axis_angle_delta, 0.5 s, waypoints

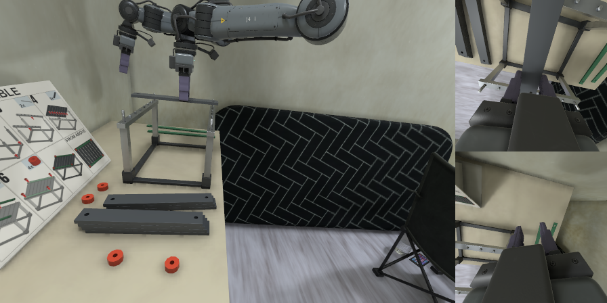R 373 -312 302, 20 -10 -98, -1 -100 10, 36. L 207 17 262, 0 1 -100, -35 -94 -1, 39. Base. Camera 393 688 381, -44 -80 -40, -89 44 12

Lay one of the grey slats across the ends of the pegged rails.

right position: 0.0 0.0 0.0
left position: -6.0 -13.9 -0.7; rotation: -0.22 0.03 -0.97 3.1; gripper: 0.0
base: 0.0 0.0 0.0
